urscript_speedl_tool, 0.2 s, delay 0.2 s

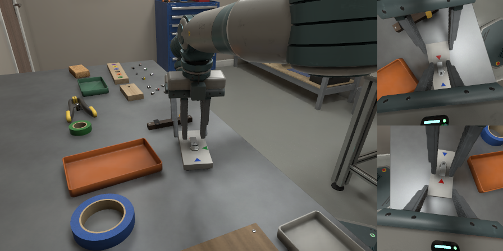R 11 394 670, 7 82 -57, -99 0 -12, 70. L 19 364 616, -1 99 10, 99 0 12, 36. Camera 417, 1 48 87, 100 -2 0

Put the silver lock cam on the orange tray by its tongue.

speedl(in_tool([0.000, 0.000, 0.000, 0.00, 0.00, 0.00]), a=5) # right
rq_move(137) # right
speedl(in_tool([-0.001, 0.001, 0.003, -0.02, 0.00, 0.00]), a=5) # left
rq_move(183) # left
